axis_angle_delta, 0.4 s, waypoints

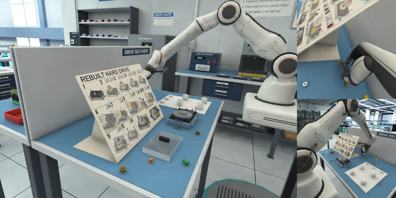R 738 224 27, 3 4 -100, 57 82 6, 0, tips 24 50 155, 26 81 157, 9 62 96, -14 58 85, -31 58 77. Base. Camera 218 1053 369, 45 -84 -31, -88 -48 4

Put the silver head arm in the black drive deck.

position: -8.8 -4.5 2.8; rotation: 0.13 -0.01 0.99 21.1; gripper: 0.0; thumb: 0.2 1.1 -0.5; index: 0.2 -1.0 -0.5; middle: 0.0 0.1 -0.4; ring: -0.1 0.1 -0.3; little: 0.0 0.1 -0.3
base: 0.0 0.0 0.0
